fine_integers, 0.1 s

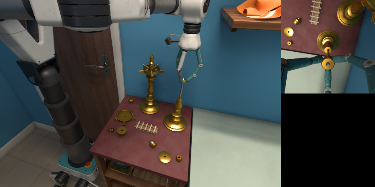R 631 154 292, 2 1 -100, 35 94 1, 24, tips 0 -19 199, 16 9 199, -16 9 199. Camera 619 -445 638, -24 76 -60, 95 30 -1
63077,15405,29157,5511,30696,155,2407,0,-1873,19859,1591,869,19895,-1617,885,19861

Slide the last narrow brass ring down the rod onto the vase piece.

63094,15404,28635,5510,30693,160,921,0,-414,19423,-258,-262,19194,336,-397,18997
